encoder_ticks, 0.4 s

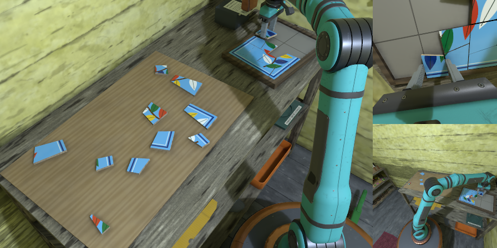R joints 40 21 85 0 75 -43, 675 -508 50, 0 0 -100, -6 100 0, 52. Camera 51 563 856, 47 -46 -76, -70 -72 0
2498,2284,3010,2049,2896,1557,52

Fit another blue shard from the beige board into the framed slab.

2498,2285,3015,2049,2890,1558,48
